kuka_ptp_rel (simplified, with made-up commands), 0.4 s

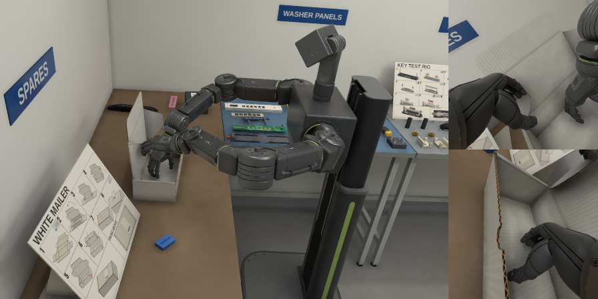R joints 84 25 -97 81 79 -50 12, 582 -25 819, -8 -8 -99, 67 73 -12, 60, tips 12 3 105, 18 74 106, 3 76 105, -11 77 102, -23 78 90. L joints 104 45 -111 110 34 -38 85, 599 87 961, 34 -27 -90, -88 25 -41, 46, tips 13 -11 104, 18 -68 105, 3 -70 105, -11 -68 102, -23 -71 91. Torso joints 637. Base. Camera 436 1279 1709, -5 -86 -51, -100 1 8

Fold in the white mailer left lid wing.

R: PTP_REL {A1 5.74, A2 2.10, A3 2.77, A4 4.83, A5 3.05, A6 -6.00, A7 1.63}
R: GRIP(66.9)
R: SET_index({index_x -0.6, index_y -2.1, index_z -0.3})
R: SET_middle({middle_x 1.2, middle_y -1.0, middle_z 0.0})
L: PTP_REL {A1 10.34, A2 1.18, A3 -6.42, A4 7.07, A5 19.38, A6 -2.51, A7 -13.43}
L: GRIP(45.4)
L: SET_middle({middle_x -0.2, middle_y 1.6, middle_z -0.1})
SET_torso({t1 -1.1})
SET_base({forward 0.3, left -0.1, turn_left 0.03})
